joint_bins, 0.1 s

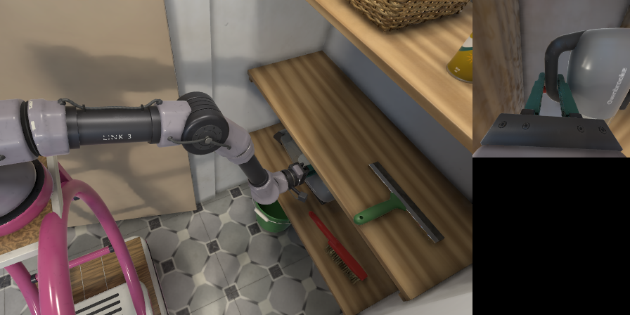R joints 93 99 -9 58 21 -79 -59, 138 -947 240, 0 -100 -1, -2 1 -100, 25. Camera -220 -396 1069, 50 -27 -82, -41 -91 5

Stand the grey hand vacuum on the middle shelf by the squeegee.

128 128 128 128 128 128 128 0
